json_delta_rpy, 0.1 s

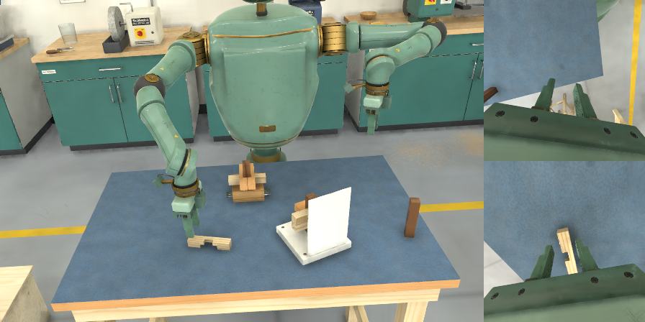R 609 -245 63, 0 1 -100, -97 22 0, 40. L 322 321 180, 0 1 -100, -86 50 0, 34. Base. Camera 1488 -95 785, -86 0 -51, 3 100 -6

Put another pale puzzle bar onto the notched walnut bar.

{"right": {"position": {"x": 0.2, "y": 0.1, "z": -9.6}}}
